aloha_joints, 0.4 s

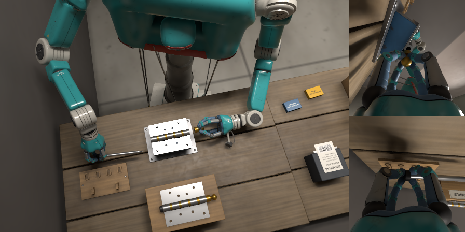R joints 24 36 -37 101 29 -73 -23, 494 -238 932, 45 10 -89, 31 91 26, 12, tips 0 -12 121, 15 0 122, 0 13 121, -12 0 121. L joints -14 13 -8 89 108 -67 148, 315 136 930, 35 -94 0, 90 34 25, 10, tips 0 11 121, 13 0 122, 0 -12 122, -11 0 121. Torso joints 620. Base. Camera 619 85 1943, -32 -6 -95, -17 99 0
[-0.238, 0.225, -0.139, 1.555, 1.893, -1.162, 2.586, 0.08, 0.000, 0.011, 0.121, 0.013, 0.000, 0.122, 0.000, -0.012, 0.122, -0.011, 0.000, 0.121, 0.422, 0.633, -0.646, 1.757, 0.506, -1.268, -0.405, 0.09, 0.000, -0.012, 0.121, 0.015, 0.000, 0.122, 0.000, 0.013, 0.121, -0.012, 0.000, 0.121, 0.620, 0.000, 0.000, 0.000]

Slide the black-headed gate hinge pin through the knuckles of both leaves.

[-0.239, 0.225, -0.139, 1.556, 1.893, -1.161, 2.586, 0.00, 0.000, -0.006, 0.110, -0.008, 0.003, 0.109, 0.001, 0.010, 0.107, 0.008, 0.003, 0.109, 0.342, 0.655, -0.653, 1.884, 0.492, -1.289, -0.364, 0.00, 0.001, 0.007, 0.108, -0.018, 0.000, 0.095, 0.003, -0.017, 0.097, 0.018, 0.000, 0.099, 0.620, 0.000, 0.000, 0.000]
